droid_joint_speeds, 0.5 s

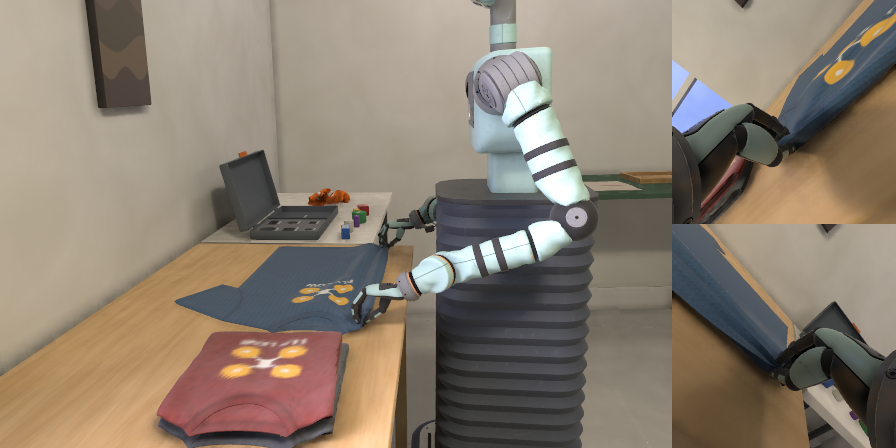R joints -27 20 -8 102 1 -11 23, 314 -315 18, 42 0 -91, 91 0 42, 1, tips 14 34 103, 18 48 105, 3 48 105. L joints -27 18 -7 101 7 -11 14, 315 307 17, 42 0 -91, -91 0 -42, 0, tips 13 -37 102, 18 -50 105, 3 -50 105. Torso joints 356. Base. Camera 169 1519 517, 16 -96 -22, -99 -16 -3

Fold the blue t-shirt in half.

[-0.02, 0.00, 0.00, 0.02, 0.00, 0.00, 0.00, 0.87, -0.010, -0.077, 0.037, 0.003, 0.053, 0.023, -0.001, 0.031, 0.012, -0.02, 0.00, 0.00, 0.02, 0.00, 0.00, 0.00, 1.00, -0.007, 0.062, 0.032, 0.003, -0.040, 0.020, 0.000, -0.021, 0.010, 0.000, 0.000, 0.000, 0.000]
